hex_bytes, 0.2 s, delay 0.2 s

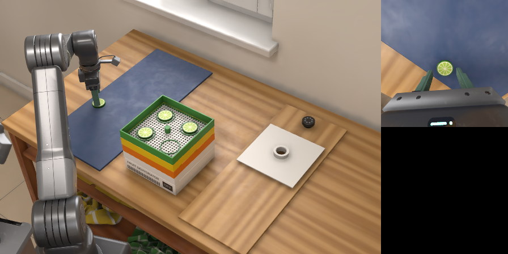R -381 1308 1577, 1 100 0, 13 0 -99, 59. Base. Camera 1352, -3 68 73, 100 4 0

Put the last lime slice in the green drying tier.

8037FE7FB7F18067E3777800800800
